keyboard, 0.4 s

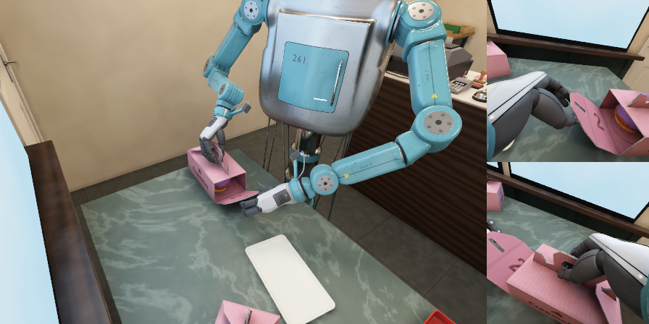R -69 540 762, 22 91 -35, -85 0 -53, 0, tips 15 37 125, 21 52 125, 4 52 126. L 34 573 598, -57 65 51, 67 0 74, 25, tips 15 -27 124, 21 -67 125, 4 -66 125. Base. Camera 641, 2 58 81, 100 -3 0

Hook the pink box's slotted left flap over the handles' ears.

R> index 0 1 0 middle 0 -1 -1 L> a15 r31 w24 i3 e4 j3 x1 thumb 0 -1 1
